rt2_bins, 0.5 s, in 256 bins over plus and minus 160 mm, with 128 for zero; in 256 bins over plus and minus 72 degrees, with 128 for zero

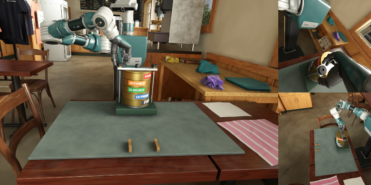R 403 -120 262, 1 0 -100, -45 89 -1, 46, tips 15 16 124, 24 77 125, 6 77 125, -10 40 66, -21 39 59. Base. Camera 1266 -282 412, -90 28 -33, 28 96 6

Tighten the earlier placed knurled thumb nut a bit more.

0 129 136 151 128 129 166 133 128 128 128 128 128 128 128 128 128 128 128 128 128 128 128 128 128 128
